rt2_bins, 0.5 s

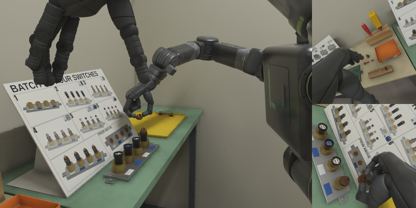R 499 -147 105, 0 0 -100, 90 44 0, 9, tips 18 30 107, 18 62 108, 6 45 63, -10 43 56, -22 42 51. L 439 370 311, 0 0 -100, -100 0 0, 96, tips 15 12 123, 21 -106 124, 4 -106 125, -13 -107 122, -28 -104 102. Base. Camera 325 672 343, 13 -97 -22, -99 -13 -2

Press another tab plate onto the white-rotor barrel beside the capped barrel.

0 125 181 106 129 129 115 255 128 128 128 128 128 128 128 128 128 128 128 128 128 128 128 128 129 128 128 128 128 0 128 128 128 128 128 128 128 128 128 128 128 128 128 128 128 128 128 128
